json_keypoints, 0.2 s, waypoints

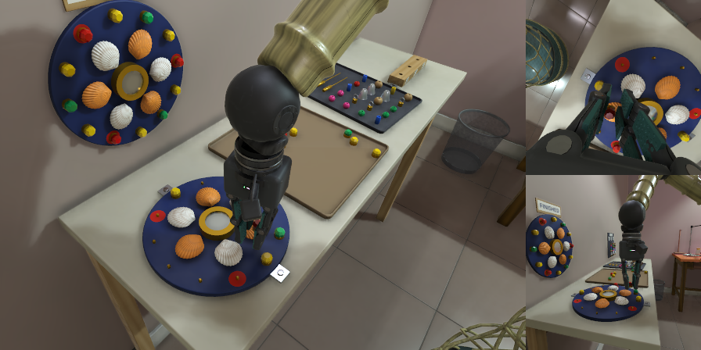R 739 92 81, 0 0 -100, 100 -4 0, 18. Base. Camera 630 418 523, 21 -70 -69, -93 -35 6
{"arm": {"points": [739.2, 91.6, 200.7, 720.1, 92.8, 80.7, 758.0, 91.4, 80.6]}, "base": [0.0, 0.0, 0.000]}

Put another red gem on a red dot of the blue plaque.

{"arm": {"points": [741.6, 138.7, 192.9, 731.6, 140.2, 72.9, 751.6, 140.0, 72.9]}}
